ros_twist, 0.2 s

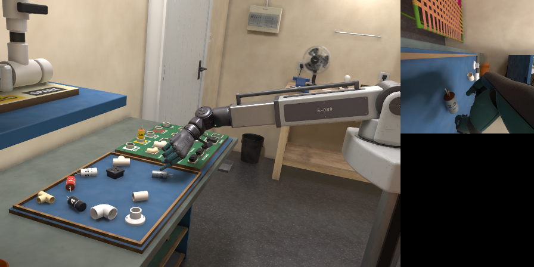R 752 -8 866, 71 5 -70, -6 100 0, 27, tips 15 15 122, 15 80 123, 6 36 87, -9 31 78, -18 32 70. Base. Camera 622 1097 1337, 1 -95 -30, -99 -5 11

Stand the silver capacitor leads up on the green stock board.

twist: {linear: {x: 0.002, y: 0.001, z: -0.054}, angular: {x: 0.00, y: 0.00, z: 0.00}}
gripper: {position: 0.024}
thumb: {thumb_x: 0.000, thumb_y: 0.022, thumb_z: 0.000}
index: {index_x: 0.000, index_y: -0.005, index_z: 0.001}
middle: {middle_x: 0.000, middle_y: 0.000, middle_z: 0.000}
ring: {ring_x: 0.000, ring_y: 0.000, ring_z: 0.000}
little: {little_x: 0.000, little_y: 0.000, little_z: 0.000}
cmd_vel: {linear: {x: 0.000, y: 0.000}, angular: {z: 0.00}}
